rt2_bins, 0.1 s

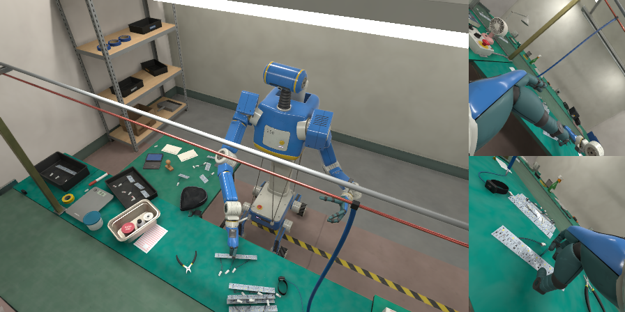R 752 63 782, 17 7 -98, 89 42 18, 29, tips 16 16 107, 16 77 108, 6 44 74. L 443 392 989, 58 -81 10, -81 -58 5, 96, tips 15 12 123, 21 -106 124, 4 -106 125. Base. Camera 1356 395 2045, -65 -36 -67, -48 88 0

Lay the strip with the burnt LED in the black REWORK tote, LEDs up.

0 129 128 121 127 130 128 178 128 128 128 128 128 128 128 128 128 128 128 128 128 128 128 0 128 128 128 128 128 128 128 128 128 128 128 128
